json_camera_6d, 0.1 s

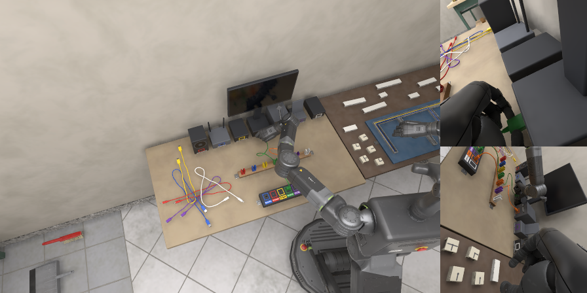R 863 -54 1406, -3 10 99, -100 -8 -2, 12, tips 15 28 124, 16 66 126, 6 43 74, -10 40 66, -22 39 59. L 245 -61 1666, -8 27 96, 94 -30 16, 8, tips 19 -30 107, 18 -61 109, 7 -45 63, -10 -43 56, -22 -42 51. Base. Camera 1461, -4 -48 -88
{"right": {"position": [0.863, -0.054, 1.406], "rotation": [-0.082, 0.992, -0.100, -0.996, -0.084, -0.022], "gripper": 0.012, "thumb": [0.015, 0.028, 0.124], "index": [0.016, 0.066, 0.126], "middle": [0.006, 0.043, 0.074], "ring": [-0.010, 0.040, 0.066], "little": [-0.022, 0.039, 0.059]}, "left": {"position": [0.245, -0.061, 1.666], "rotation": [-0.328, -0.917, 0.228, 0.941, -0.297, 0.159], "gripper": 0.008, "thumb": [0.019, -0.030, 0.107], "index": [0.018, -0.061, 0.109], "middle": [0.007, -0.045, 0.063], "ring": [-0.010, -0.043, 0.056], "little": [-0.022, -0.042, 0.051]}, "base": [0.000, 0.000, 0.000]}

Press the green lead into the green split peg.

{"right": {"position": [0.863, -0.055, 1.407], "rotation": [-0.081, 0.992, -0.101, -0.996, -0.084, -0.021], "gripper": 0.012, "thumb": [0.015, 0.028, 0.124], "index": [0.015, 0.065, 0.126], "middle": [0.006, 0.043, 0.074], "ring": [-0.010, 0.040, 0.066], "little": [-0.021, 0.040, 0.058]}, "left": {"position": [0.243, -0.064, 1.668], "rotation": [-0.329, -0.917, 0.226, 0.941, -0.298, 0.160], "gripper": 0.000, "thumb": [0.022, -0.053, 0.094], "index": [0.022, -0.039, 0.094], "middle": [0.007, -0.045, 0.063], "ring": [-0.011, -0.042, 0.056], "little": [-0.022, -0.042, 0.051]}, "base": [0.000, 0.000, 0.000]}
